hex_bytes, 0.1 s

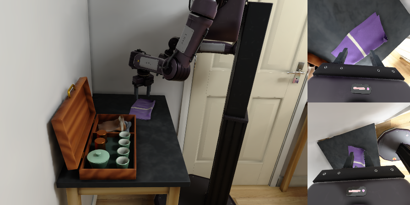R 69 436 1364, -31 95 4, 94 31 -13, 30. L -33 514 1217, -1 99 10, 81 -5 58, 69. Base. Camera 600, 3 41 91, 100 -6 0

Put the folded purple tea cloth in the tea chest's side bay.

800800800800800800B9A8027FF82280B7F475D601800800800
